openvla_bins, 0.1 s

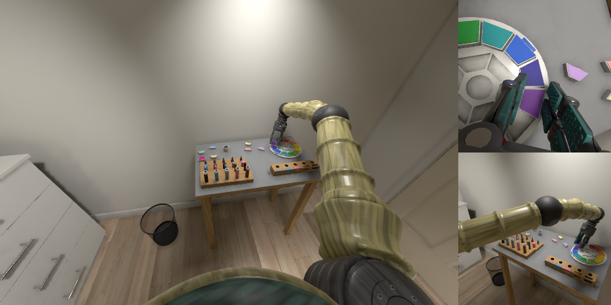R 323 -75 1089, -23 92 33, -93 -31 22, 34. Camera 667, 0 -78 -62

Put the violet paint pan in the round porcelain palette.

127 129 129 125 132 123 59
